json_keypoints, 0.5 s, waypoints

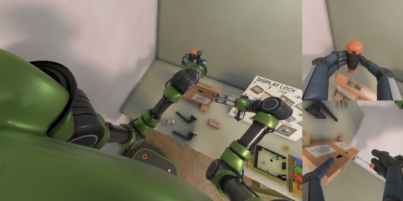R 546 -138 233, 6 91 -41, -47 39 79, 90, tips 0 -54 145, 12 53 147, -12 53 146. L 631 69 371, 88 36 -29, 38 -92 0, 25, tips 0 22 145, 12 -20 145, -12 -20 145. Base. Camera 89 29 825, 43 22 -88, 46 -89 0
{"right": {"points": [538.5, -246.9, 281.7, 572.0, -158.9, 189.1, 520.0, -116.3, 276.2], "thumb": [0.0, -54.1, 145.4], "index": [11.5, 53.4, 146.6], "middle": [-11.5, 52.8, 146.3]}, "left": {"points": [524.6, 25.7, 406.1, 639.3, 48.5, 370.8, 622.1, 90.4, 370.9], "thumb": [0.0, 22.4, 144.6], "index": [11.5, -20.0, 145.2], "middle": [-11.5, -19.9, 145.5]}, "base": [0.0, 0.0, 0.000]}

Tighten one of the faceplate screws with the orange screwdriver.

{"right": {"points": [539.7, -246.7, 281.4, 573.0, -158.7, 189.0, 521.4, -116.2, 275.6], "thumb": [0.0, -54.6, 145.5], "index": [11.5, 53.0, 146.6], "middle": [-11.5, 52.4, 146.3]}, "left": {"points": [529.0, 126.1, 402.6, 625.1, 61.6, 367.0, 638.6, 89.1, 367.1], "thumb": [0.0, -6.6, 131.6], "index": [11.5, 3.9, 135.0], "middle": [-11.5, 4.6, 135.3]}, "base": [0.0, 0.1, 0.001]}
